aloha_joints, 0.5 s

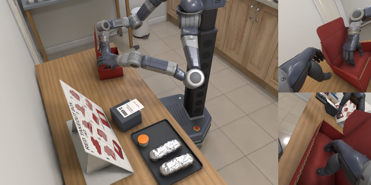R joints 25 45 -57 79 64 -78 -47, 501 -33 17, 1 0 -100, 19 98 1, 73, tips 15 2 124, 21 91 125, 5 89 125, -13 92 122, -27 94 107. L joints 72 48 -83 104 79 -41 -19, 521 141 128, 30 -45 -84, -72 46 -51, 51, tips 15 -14 125, 21 -80 125, 4 -80 125, -12 -80 122, -27 -83 109. Torso joints 586. Base. Camera 558 1266 916, -13 -73 -67, -97 24 -6
[1.261, 0.835, -1.445, 1.815, 1.372, -0.711, -0.330, 0.53, 0.015, -0.014, 0.125, 0.021, -0.080, 0.125, 0.004, -0.080, 0.125, -0.012, -0.080, 0.122, -0.027, -0.083, 0.109, 0.444, 0.781, -0.988, 1.375, 1.120, -1.357, -0.817, 0.76, 0.015, 0.002, 0.124, 0.021, 0.091, 0.125, 0.005, 0.089, 0.125, -0.013, 0.092, 0.122, -0.027, 0.094, 0.107, 0.586, 0.000, 0.000, 0.000]

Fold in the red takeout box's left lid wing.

[1.273, 0.655, -1.489, 1.965, 0.876, -0.727, 0.124, 0.54, 0.015, -0.014, 0.125, 0.022, -0.082, 0.125, 0.004, -0.080, 0.126, -0.012, -0.081, 0.122, -0.027, -0.083, 0.109, 0.444, 0.768, -0.995, 1.354, 1.113, -1.346, -0.834, 0.77, 0.015, 0.002, 0.124, 0.021, 0.092, 0.125, 0.005, 0.091, 0.126, -0.013, 0.093, 0.122, -0.028, 0.094, 0.108, 0.585, 0.000, 0.000, 0.000]
